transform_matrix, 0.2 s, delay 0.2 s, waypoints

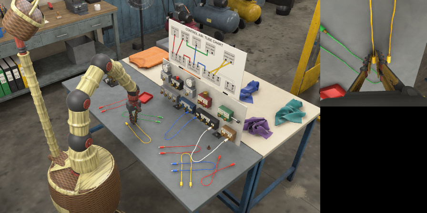R 549 115 21, 3 9 -100, -95 30 0, 12. Base. Camera -584 -1046 1394, 61 50 -61, 62 -78 -2
matrix: -0.299 -0.954 0.030 0.549 -0.949 0.300 0.093 0.115 -0.098 -0.001 -0.995 0.021; gripper: 0.012
base: 0.000 0.000 0.000

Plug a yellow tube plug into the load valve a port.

matrix: -0.289 -0.957 0.033 0.550 -0.952 0.291 0.095 0.114 -0.101 -0.004 -0.995 0.031; gripper: 0.000
